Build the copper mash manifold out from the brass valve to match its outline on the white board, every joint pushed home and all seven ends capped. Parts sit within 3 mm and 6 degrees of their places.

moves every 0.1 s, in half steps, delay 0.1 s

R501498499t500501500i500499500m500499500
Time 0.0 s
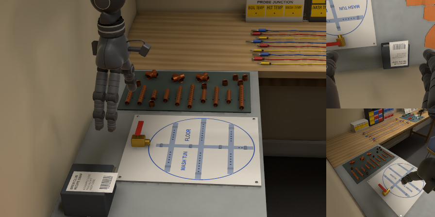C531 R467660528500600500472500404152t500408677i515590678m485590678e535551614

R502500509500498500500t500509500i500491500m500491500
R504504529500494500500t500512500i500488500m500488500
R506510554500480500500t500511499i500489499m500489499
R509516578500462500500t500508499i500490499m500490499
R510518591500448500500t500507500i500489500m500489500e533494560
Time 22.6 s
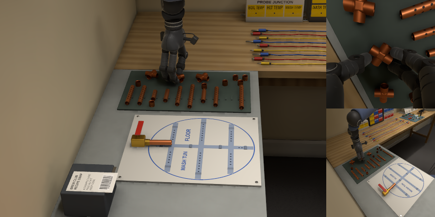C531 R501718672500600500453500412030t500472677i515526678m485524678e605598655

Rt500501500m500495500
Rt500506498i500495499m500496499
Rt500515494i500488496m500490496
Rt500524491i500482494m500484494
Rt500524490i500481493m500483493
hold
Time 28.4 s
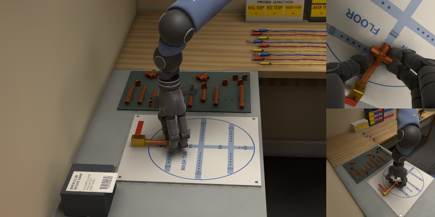C531 R496718571500600500537500407025t500476676i515525678m485522678e579587627

R487498499
R484498500
R484498500
R481498501
R481498501
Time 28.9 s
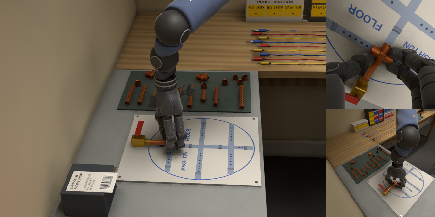C531 R494718571501600500537500407025t500476676i515526678m485522678e578587626

R482498499
R480498498t500521491i500480494m500482494
R499498497500500500500
hold
hold
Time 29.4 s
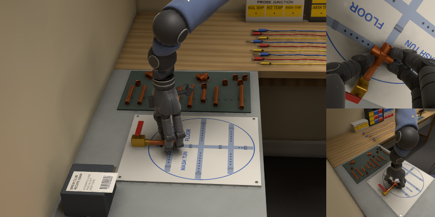C531 R494718571502600500537499407025t500477676i515526678m485523678e577587625

hold
hold
R497498496
R497498496501500503500t500518493i500483495m500484495
Rt500508497i500493498m500493498
R497496496t500499500i500501500m500501500
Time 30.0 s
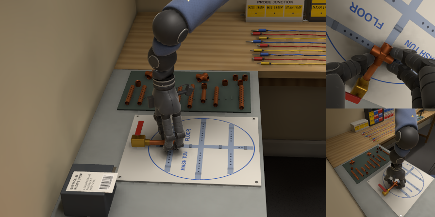C531 R494718571501600500537499407025t500477676i515526678m485523678e578587626

R497494496502500501500t500498500i500502500m500502500
Rt500497500i500503500m500503500
R497488496t500497500i500503500m500503500
R499480497t500494500i500504500m500505500
R500464509500498500500
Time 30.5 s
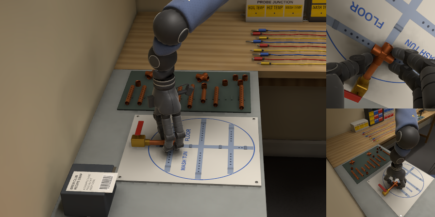C531 R493716571500600500537500407035t500472676i515532679m485528678e578586626

R501454528500494500500
R500460562500476500500i500498500
R502476595500456500500e538474526
R500488616499446502500e540476527
R499494623501442503500
